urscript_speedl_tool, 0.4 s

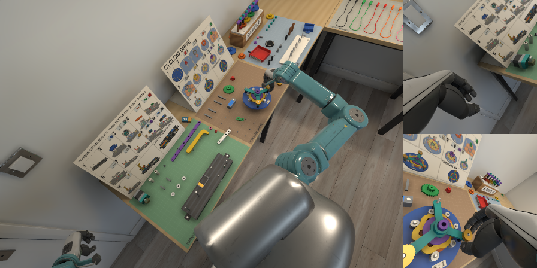R 229 829 695, 0 100 -1, -11 1 99, 25, tips 11 26 123, 23 66 125, 6 66 124. L -496 772 2, 0 100 0, 63 -1 -78, 16, tips 15 -31 125, 24 -63 126, 7 -63 126. Base. Camera 916, -11 87 47, 99 13 0

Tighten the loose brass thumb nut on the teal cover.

speedl(in_tool([-0.002, 0.000, -0.001, 0.01, -0.01, -1.85]), a=5) # right
rq_move(178) # right
set_thumb([0.006, -0.002, 0.003]) # right
set_index([0.000, 0.001, 0.002]) # right
set_middle([0.003, 0.006, 0.002]) # right
speedl(in_tool([0.000, 0.000, 0.000, 0.00, 0.00, 0.00]), a=5) # left
rq_move(212) # left
set_thumb([0.000, 0.000, 0.000]) # left
set_index([0.000, 0.000, 0.000]) # left
set_middle([0.000, 0.000, 0.000]) # left
set_base([0.000, 0.000, 0.000])
